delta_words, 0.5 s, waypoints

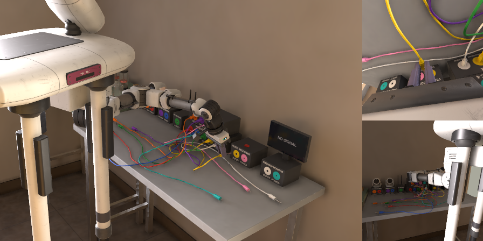R 219 810 1558, 32 93 19, -52 1 86, 12. Base. Camera 1729, 2 40 92, 100 -6 0

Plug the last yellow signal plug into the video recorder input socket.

R right 26 down 22 away 25 ccw 8 close 12 B500500500
